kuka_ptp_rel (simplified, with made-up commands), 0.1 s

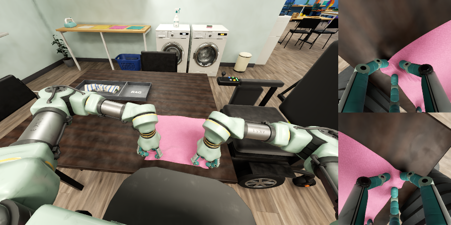R joints 74 28 -85 125 -143 117 55, 367 -81 16, 0 1 -100, -100 -3 0, 31, tips 0 -20 147, 19 11 146, -25 14 147. L joints 83 40 -98 131 -133 101 62, 361 150 15, 0 -1 -100, 100 3 0, 31, tips 0 20 147, 21 -12 146, -24 -13 147. Torso joints 244. Base. Camera 105 17 539, 70 14 -70, 20 -98 0

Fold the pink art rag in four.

R: PTP_REL {A1 -0.06, A2 0.03, A3 -0.04, A4 -0.01, A5 -0.05, A6 -0.05, A7 -0.01}
R: GRIP(24.9)
R: SET_thumb({thumb_x 0.0, thumb_y 1.6, thumb_z 0.0})
R: SET_index({index_x -1.1, index_y -0.6, index_z 0.0})
L: PTP_REL {A1 0.06, A2 0.01, A3 0.04, A4 0.07, A5 0.05, A6 0.05, A7 0.02}
L: GRIP(25.9)
L: SET_thumb({thumb_x 0.0, thumb_y -1.5, thumb_z 0.0})
L: SET_index({index_x -1.1, index_y 0.6, index_z 0.0})
L: SET_middle({middle_x -1.8, middle_y -1.4, middle_z 0.0})
